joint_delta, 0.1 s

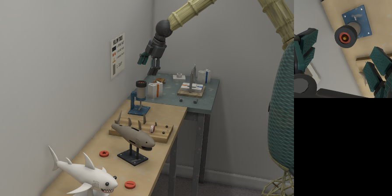R joints 143 21 19 101 125 35 163, 842 -231 250, 38 -1 -93, -79 52 -33, 90. Torso joints 654. Camera 118 1463 808, 36 -86 -37, -92 -40 3

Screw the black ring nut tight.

R534467454538514434511500
